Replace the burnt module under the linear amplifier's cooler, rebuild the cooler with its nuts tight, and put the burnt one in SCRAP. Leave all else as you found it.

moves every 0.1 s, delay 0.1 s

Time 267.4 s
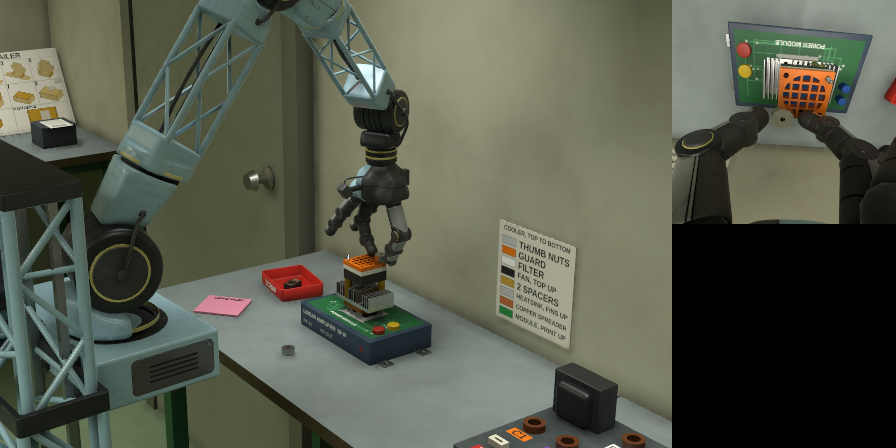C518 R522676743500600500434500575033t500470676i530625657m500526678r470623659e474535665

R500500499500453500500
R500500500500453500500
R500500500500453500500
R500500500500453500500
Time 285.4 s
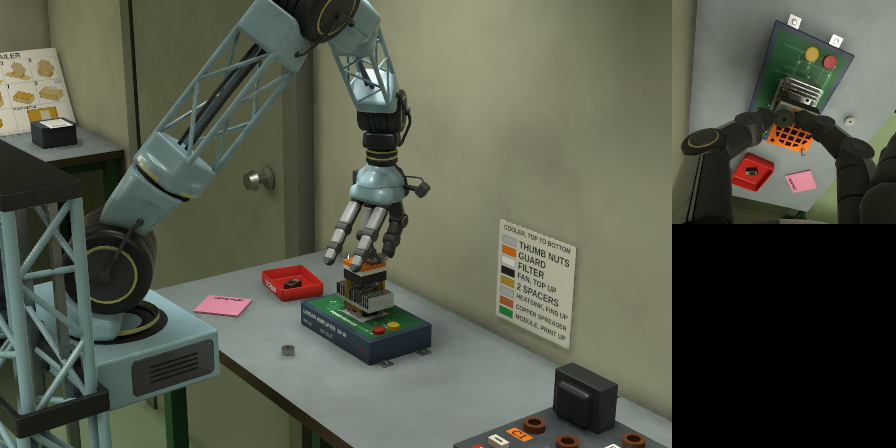C518 R523677742500600500436500423022t500477676i530624657m500521678r470625657e490542652

R499500500500537500500t500515494i500493506m500477490r500493506
R499499500500545500500t500519492i500492506m500472487r500493506
R499499500500547500500i500492506m500473488r500492506
R500499500500547500500i500492506r500492506
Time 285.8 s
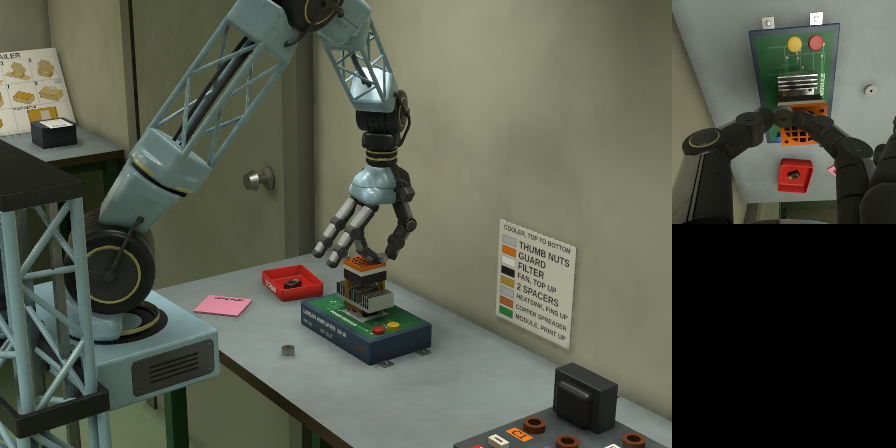C518 R523677742500600500407500463018t500478675i530618662m500519677r470619662e485539656

R500499500500547500500i500492505r500492506
R500499500500547500500i500492505r500492505
R500499500500548500500i500492505r500492505
R500499500500548500500i500492505r500492505
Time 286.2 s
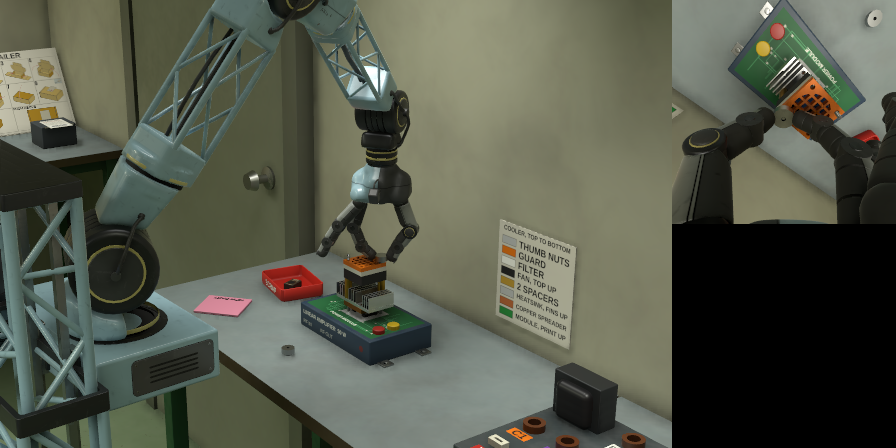C518 R523677742500600500406500533018t500478675i530608669m500519677r470610669e478536662

R500499501500547500500i500492505r500492504
R500499500500547500500i500493504
R500499500501547500500
R500499500501546500500r500495502
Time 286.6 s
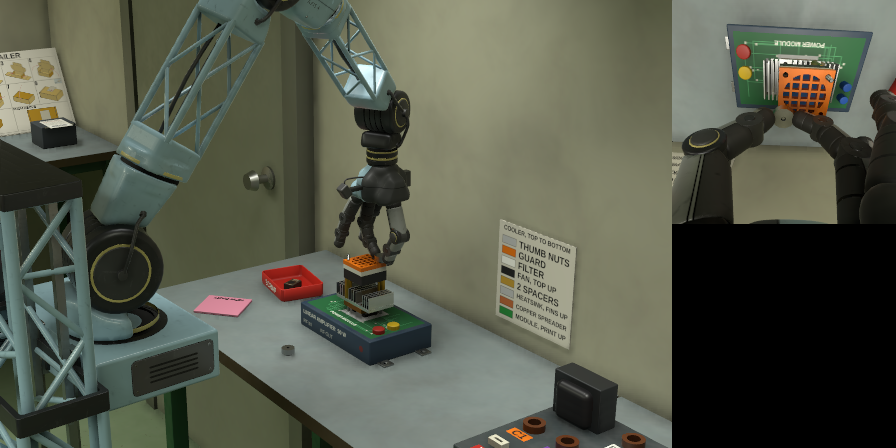C518 R523677742500600500452500588018t500478675i530599675m500519677r470600674e472534667

R500499500500545500500
R500499501500545500500
R500499501500546500500
R500499500500545500500
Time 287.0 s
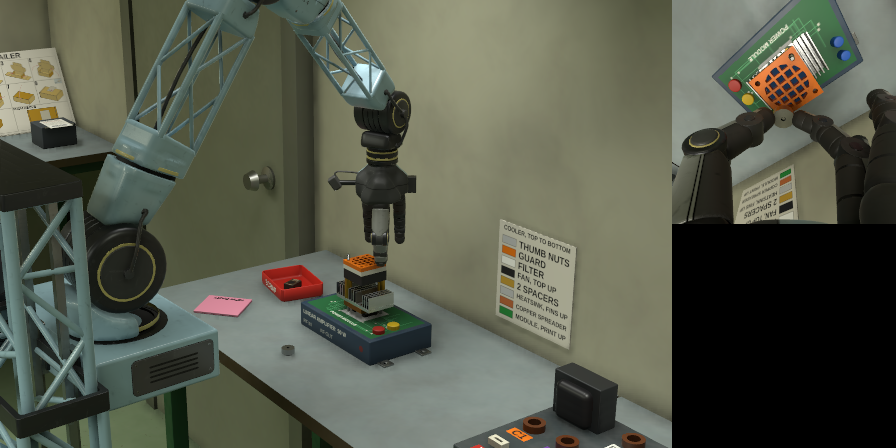C518 R523677742500600500528500596018t500478675i530597676m500519677r470595676e466533674

R500499500500545500500
R500499500500545500500
R500499500500545500500
R500499500500545500500
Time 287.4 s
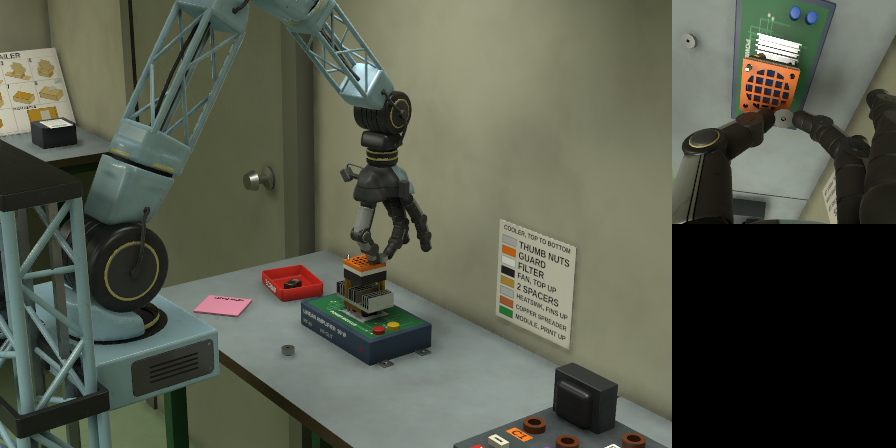C518 R523677742500600500583500556018t500478675i530597676m500519677r470595676e461533678

R500499500500546500500
R500499500500546500500
R500499500500545500500
R500499500500545500500
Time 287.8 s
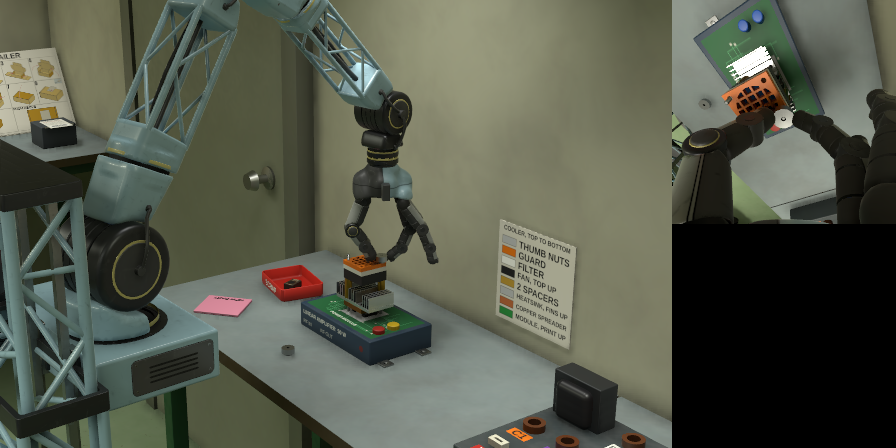C518 R523677742500600500599500490018t500478675i530597676m500519677r470595676e457533683

R500499500500545500500
R500500500500545500500
R500500500500545500500
R500499500500545500500
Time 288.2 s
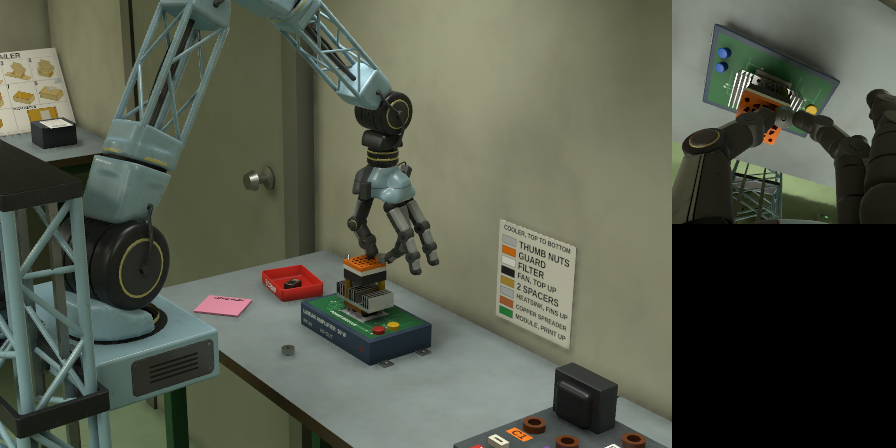C518 R523677742500600500576500435018t500478675i530597676m500519677r470595676e453533686

R500499500500546500500
R500500500500546500500
R499500500500545500500
R500500500500546500500e490502510
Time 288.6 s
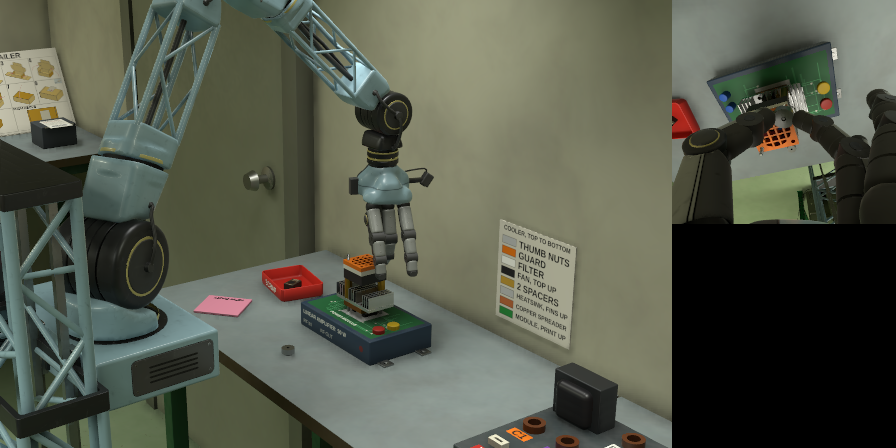C518 R523677742500600500517500401018t500478675i530597676m500519677r470595676e448534691

R500500500499547500500
R500500500499547500500t500512495m500482493
R499500500500547500500t500503499m500496499
R499500500500544500500t500499500m500500501
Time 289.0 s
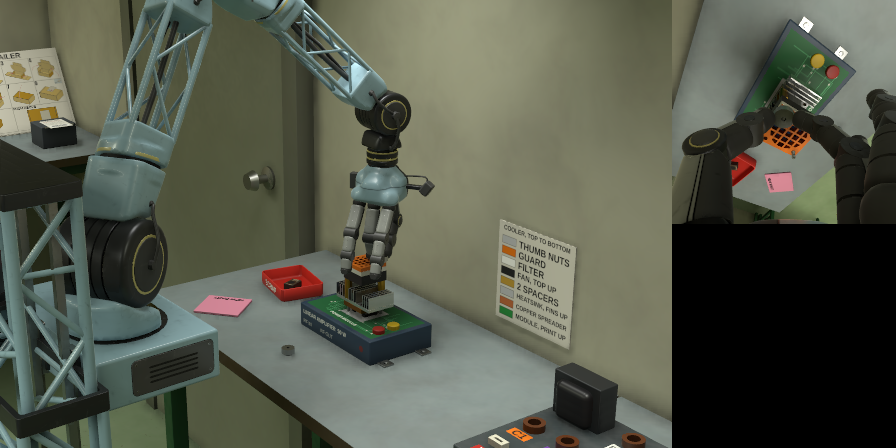C518 R523677742500600500442500419019t500478675i530597676m500520677r470595676e442536698

R500500500500528500500m500500499
Rt500500499m500500499
Rt500500499m500500499
Rt500497500m500502500
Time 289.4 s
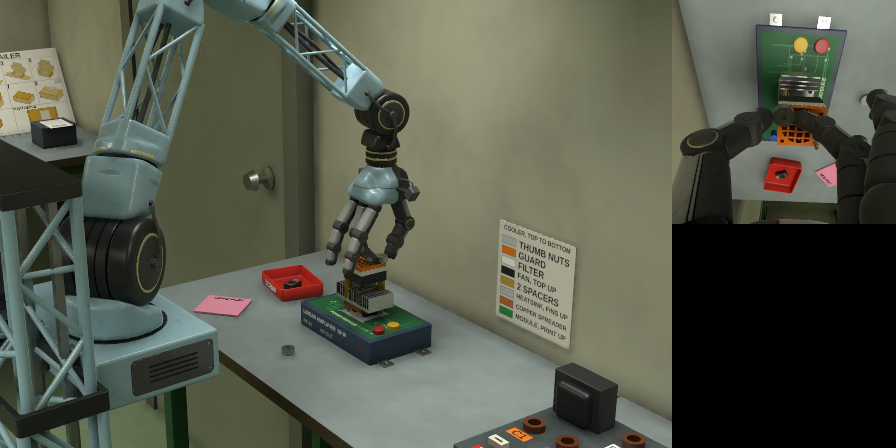C518 R522677743500600500418500443023t500476675i530597676m500522678r470595676e440537701

Rt500496500m500503500
R500500500500498500500t500496500
R500500500500488500500t500498500i500509495m500502500r500510495e499501503
R500499500500477500500i500515491m500502500r500515492
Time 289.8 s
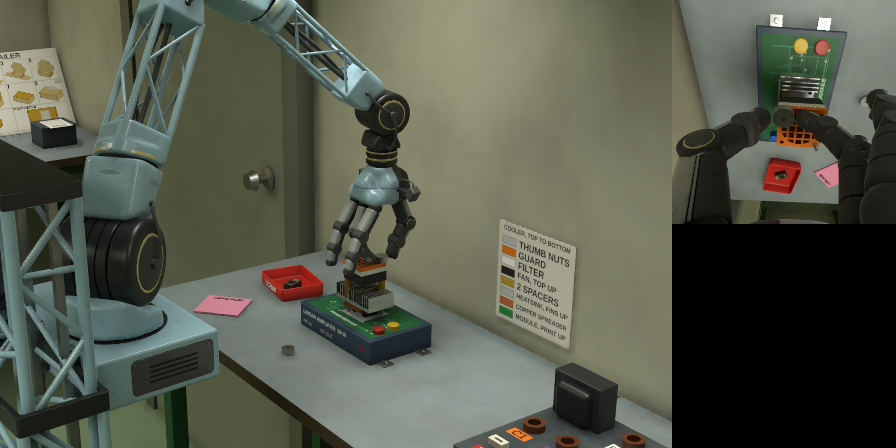C518 R523677743500600500420500440030t500472675i530597676m500525678r470595676e440537701

R500499500500465500500i500516490r500517490
R501499499500457500500i500515490r500515490
R500499499500453500500i500512491r500513491
R499499500500453500500i500508493r500510492
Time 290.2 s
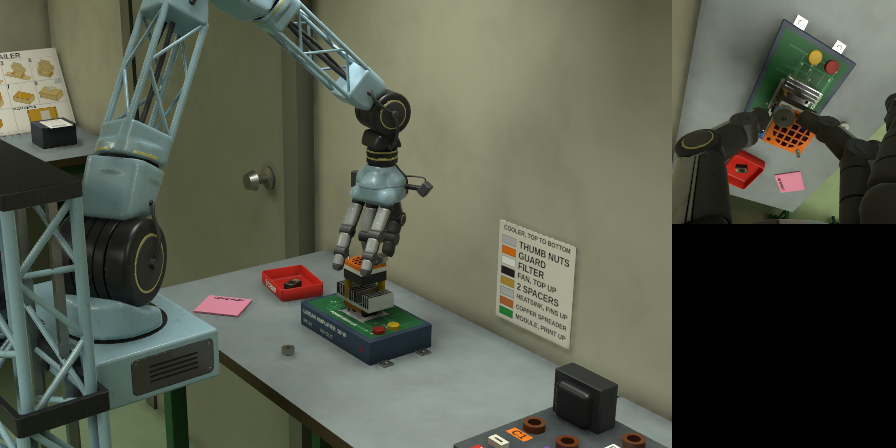C518 R523676742500600500464500407032t500472675i530617663m500526678r470615664e444535696

R500499500500453500500t500499501i500504496r500506495
R501500500500453500500i500503497r500504497
R501500500500453500500i500503497
R500499500501453500500i500506495r500501499
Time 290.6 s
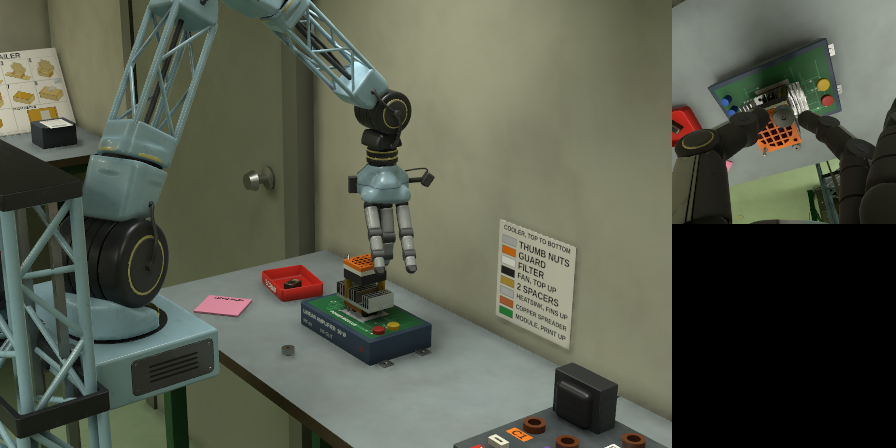C518 R523676742500600500527500404033t500471676i530619662m500526678r470624658e448534692

R500499500501454500500
R500500500500454500500i500507493
R500500500500454500500i500503497
R500500500500454500500i500502498
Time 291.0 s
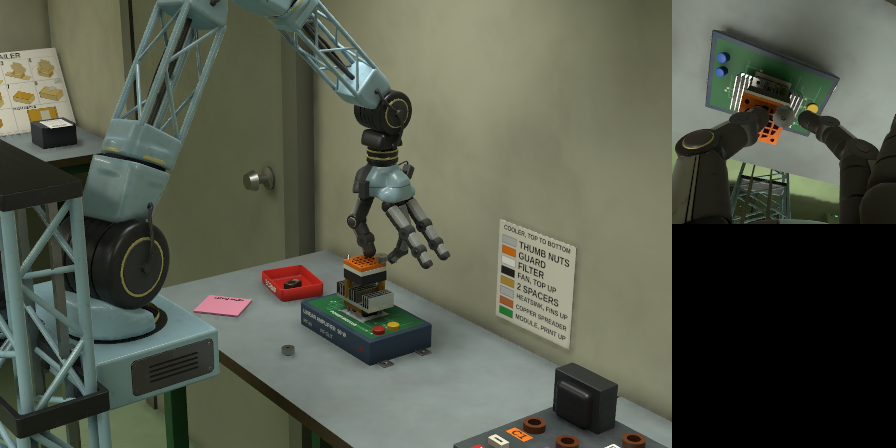C518 R523676742500600500583500445033t500470676i530623659m500526678r470624657e453533686

R500500499500455500500
R500500500500455500500i500505496
R500500500500455500500
R500500500500456500500i500502498
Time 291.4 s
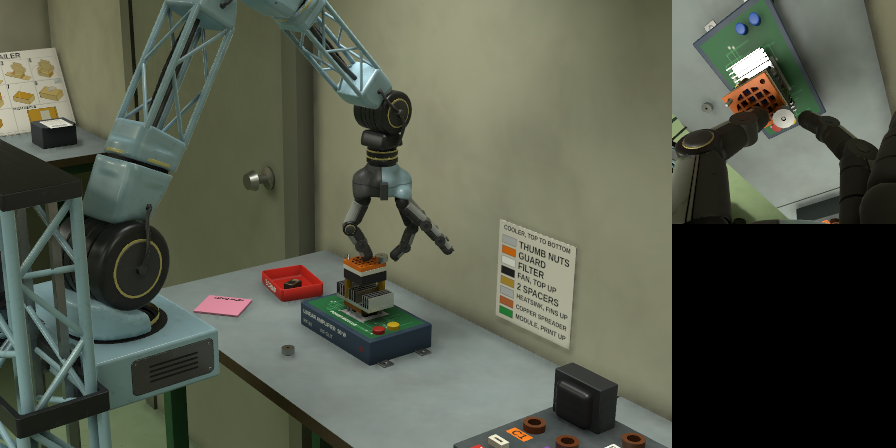C518 R523676743500600500598500520033t500470676i530624658m500526678r470624657e459532681

R500501500500457500500t500502500
R500501500500462500500t500506500m500496501
R500501500500470500500m500493501
R500501499500483500500t500506500m500495500
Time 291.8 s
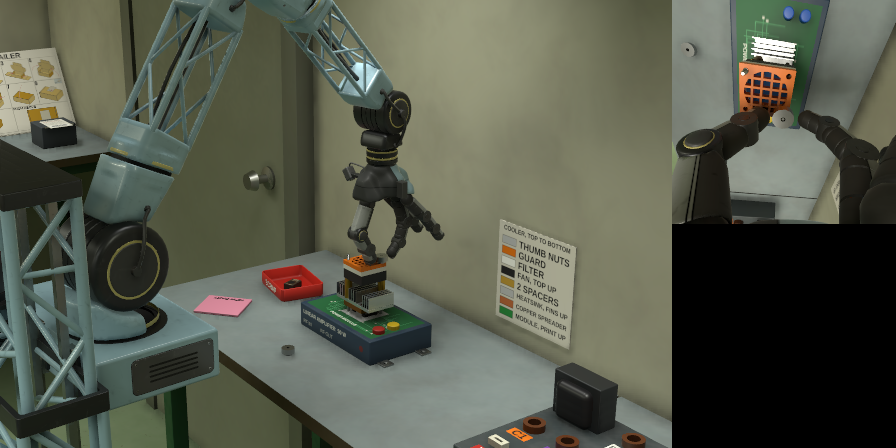C518 R523677743500600500573500568030t500472676i530625657m500526678r470624657e462532678

Rt500506500m500494500
Rt500506498i500499501m500491497r500499501
R501501500t500519492i500494505m500471486r500494505
R501501500500506500500t500530485i500493506m500455473r500493506
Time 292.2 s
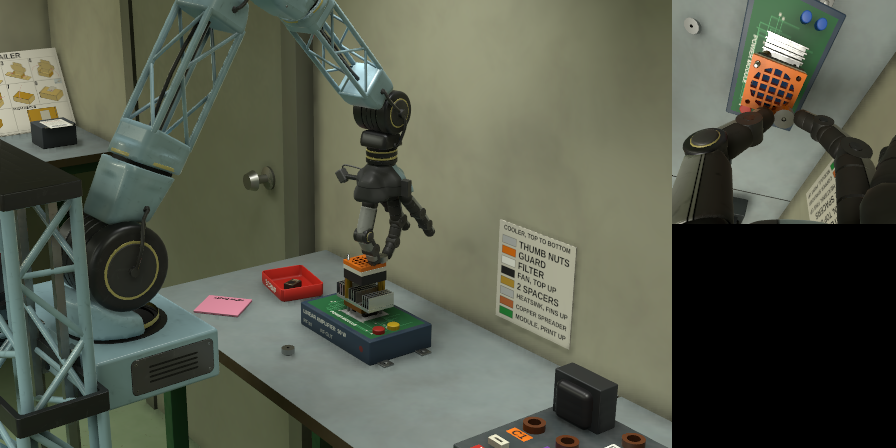C518 R523677742500600500561500579021t500477676i530625657m500521679r470624657e463533677

R501500500500514500500i500493506r500492506
R500500500501528500500t500530485i500492506m500455474r500492506
R501500500501540500500i500492506r500492506
R501500500500545500500i500492506m500455473r500492505
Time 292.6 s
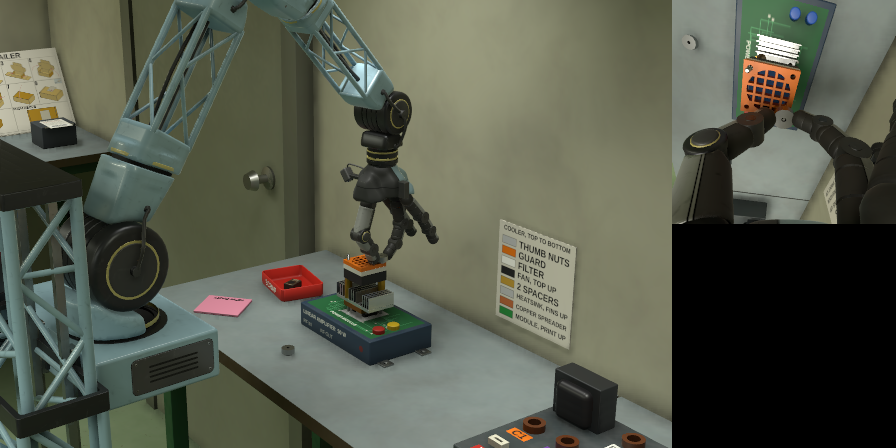C518 R523677742500600500577500563017t500479675i530616664m500519677r470615664e462533678

R500500500500545500500i500492505r500492505
R500500500500545500500i500492505r500492505
R500500500500546500500i500494504r500492505
R500500500500546500500t500530485i500494503r500492504
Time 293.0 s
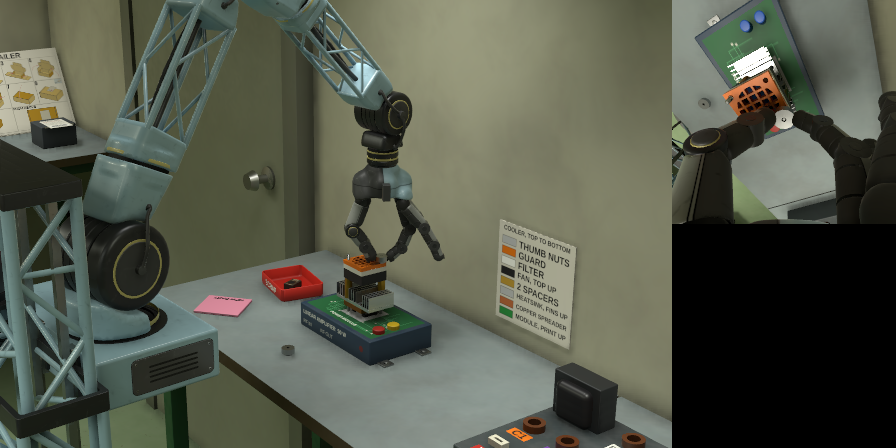C518 R523677742499600500600500501017t500479675i530606671m500519677r470606671e457533683

R500500499500546500500
R500500499500546500500i500498501r500495502
R500500500499546500500i500496501m500454473r500496502
R500500500499545500500
